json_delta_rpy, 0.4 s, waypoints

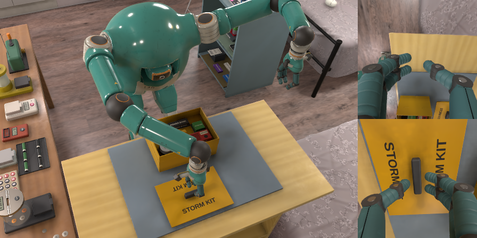R 647 -45 768, 0 0 -100, -100 -1 0, 24, tips 0 -21 146, 12 20 146, -12 20 146. L 416 455 927, 0 1 -100, 100 0 0, 19, tips 0 19 145, 12 -18 146, -12 -17 147. Base. Camera 1184 -361 1893, -59 26 -76, 37 93 3

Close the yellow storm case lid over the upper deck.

{"right": {"position": {"x": 0.3, "y": -0.2, "z": -29.3}, "rotation": {"roll": 0.0, "pitch": -0.1, "yaw": 0.0}, "thumb": {"thumb_x": 0.0, "thumb_y": -0.7, "thumb_z": -0.2}, "index": {"index_x": 0.0, "index_y": 0.2, "index_z": 0.3}, "middle": {"middle_x": 0.0, "middle_y": 0.1, "middle_z": 0.0}}, "left": {"rotation": {"roll": 0.1, "pitch": 0.0, "yaw": 0.0}, "grip": 0.16, "thumb": {"thumb_x": 0.0, "thumb_y": 0.1, "thumb_z": 0.0}, "index": {"index_x": 0.0, "index_y": -0.1, "index_z": -0.1}, "middle": {"middle_x": 0.0, "middle_y": -0.3, "middle_z": 0.1}}}
